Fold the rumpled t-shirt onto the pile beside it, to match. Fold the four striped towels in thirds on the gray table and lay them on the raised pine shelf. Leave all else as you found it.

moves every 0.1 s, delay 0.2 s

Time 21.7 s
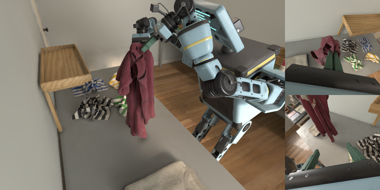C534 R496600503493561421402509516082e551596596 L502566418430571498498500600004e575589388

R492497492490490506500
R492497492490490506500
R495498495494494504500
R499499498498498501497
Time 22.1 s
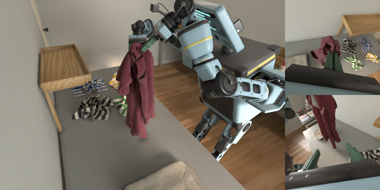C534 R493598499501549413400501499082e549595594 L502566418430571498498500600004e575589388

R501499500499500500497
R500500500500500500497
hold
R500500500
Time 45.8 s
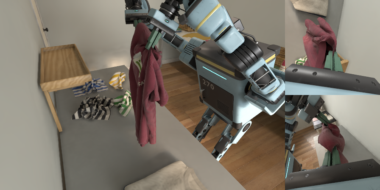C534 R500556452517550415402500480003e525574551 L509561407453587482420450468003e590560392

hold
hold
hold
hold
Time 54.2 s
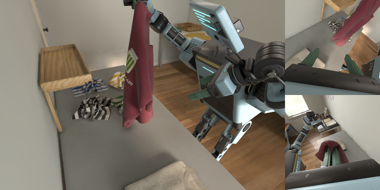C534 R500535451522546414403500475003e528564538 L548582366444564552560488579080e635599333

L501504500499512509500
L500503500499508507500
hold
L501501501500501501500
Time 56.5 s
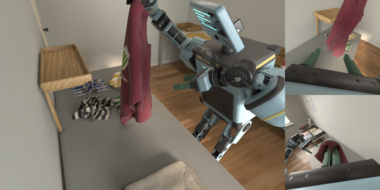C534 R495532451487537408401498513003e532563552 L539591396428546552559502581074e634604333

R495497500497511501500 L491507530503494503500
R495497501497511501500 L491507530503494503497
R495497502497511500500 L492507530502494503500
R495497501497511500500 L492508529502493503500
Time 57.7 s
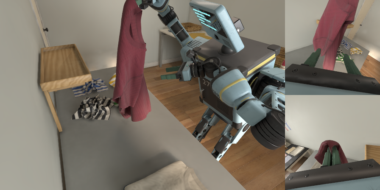C534 R489529452447526420417501556003e542555558 L528600431412531535537500593071e606604344

hold
hold
hold
hold
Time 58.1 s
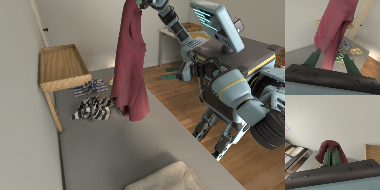C534 R489529452447526420417501555003e542555558 L528600431412531535537499593071e606604344

hold
hold
hold
hold
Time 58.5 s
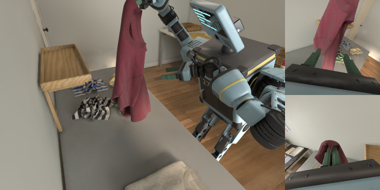C534 R489529452447526420417501555003e542555558 L528600431412531535537499593071e606604344

hold
hold
hold
hold
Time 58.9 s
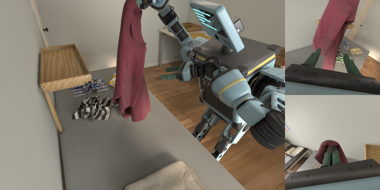C534 R489529452447526420417501555003e542555558 L528600431412531535537499593071e606604344

hold
hold
hold
hold
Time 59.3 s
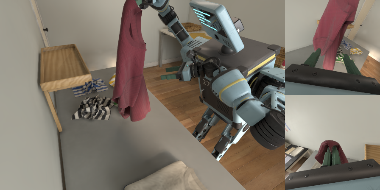C534 R489529452447526420417501555003e542555558 L528600431412531535537500593071e606604344

hold
hold
hold
hold
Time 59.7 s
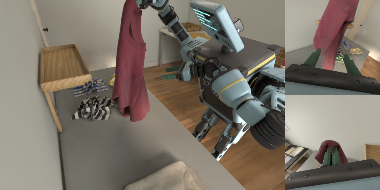C534 R489529452447526420417501555003e542555558 L528600431412531535537500593071e606604344

hold
hold
hold
hold
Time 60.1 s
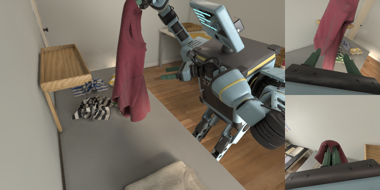C534 R489529452447526420417501555003e542555558 L528600431412531535537500593071e606604344

hold
hold
L493501508500494500492
L485502515499488501486
L482502519499486501500
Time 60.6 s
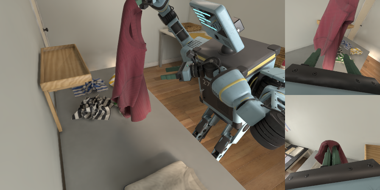C534 R489529452447526420417501555003e542555558 L528600431411531534536499593070e604604346

L483502517500486501493
L483502513500486501500
L484502511500486501494
L484503509500486501500
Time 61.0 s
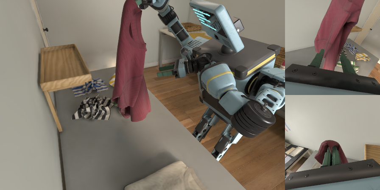C534 R489529452447526420417501555003e542555558 L520601438406530515516500599050e589601359

L484503508500486502494e481492529
L485503505500486502500
L487503503500487501500
L487504501500492500500
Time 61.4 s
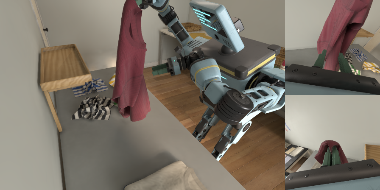C534 R489529452447526420417501555003e542555558 L513602442404528495495500600038e581598372

L486503501
L484504500
L484505500
L484505499
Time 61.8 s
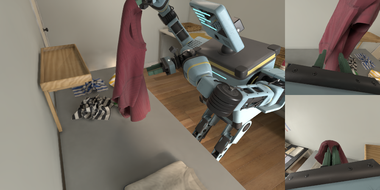C534 R489529452447526420417501555003e542555558 L507603442405528486485500599038e578599377

L483505498e499502501
L482505495e499501501
Re503498501 L484505494
L491503496
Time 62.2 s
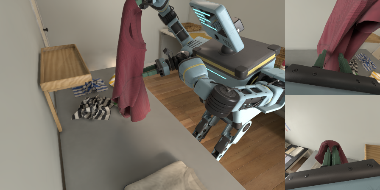C534 R489529452447526420417501555003e542556558 L499605441405528486486500599038e577600377

hold
L500501500
hold
hold
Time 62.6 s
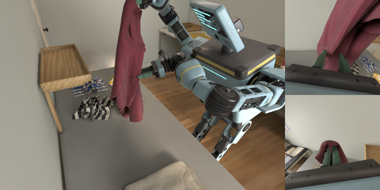C534 R489529452447526420417501555003e543555558 L496607440405528486486500599038e577601377

hold
hold
L501499501
hold
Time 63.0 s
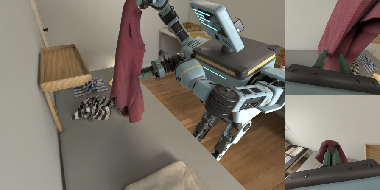C534 R489529452447526420417501555003e543555558 L496607440405528486486500599038e577601377

hold
hold
hold
hold
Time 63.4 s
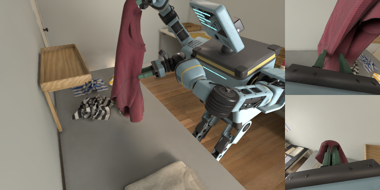C534 R489529452447526420417501555003e543555558 L496606440405528486486500599038e577601377

hold
hold
hold
hold
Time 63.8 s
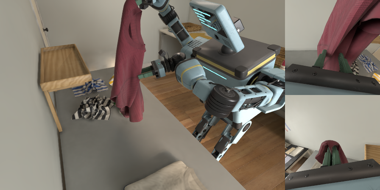C534 R489529452447526420417501555003e543555558 L496606440405528486486500599038e577601377

hold
hold
hold
hold
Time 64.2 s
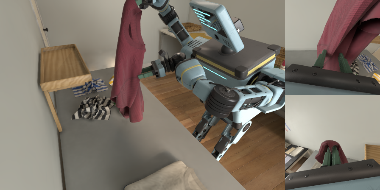C534 R489529452447526420417501555003e543555558 L496606440405528486486500599038e577601377

hold
hold
hold
hold
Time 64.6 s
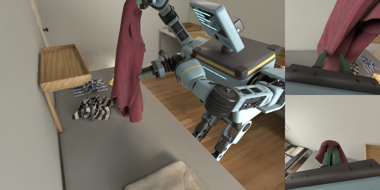C534 R489529452447526420417501555003e543555558 L496606440405528486486500599038e577601377

hold
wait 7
L495502497500499500490
L492503495500499500490
L494503496500500500490
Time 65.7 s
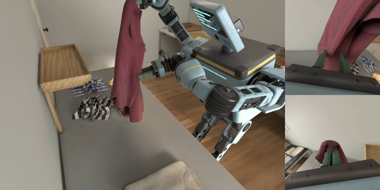C534 R489529452447526420417501555003e543555558 L496606440405528486486500599036e577601377

L498501498500500500490
L500500499500500500490
L501500500500500500491
L500500500500500500494
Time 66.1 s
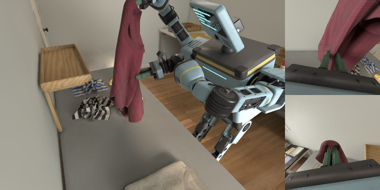C534 R489529452447526420417501555003e543555558 L494607438405528485485500599013e577602377

L500500500500500500495
hold
hold
hold
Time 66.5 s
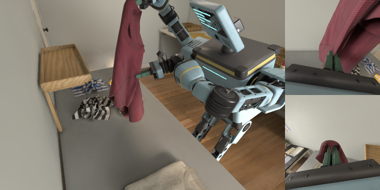C534 R489529452447526420417501555003e543555558 L494607438405528485485500599004e577602377

L500500500500500500490
hold
hold
hold
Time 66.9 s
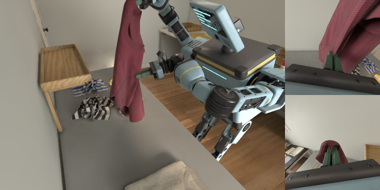C534 R489529452447526420417501555003e543555558 L494607438405528486485500599003e577602377

R502503503502497500500 L508494492500504499500
R503507505504494499500 L515487483500508497500
R504508506504493498500 L518483478500510496500
R504509505504493498500 L518483479500511496500
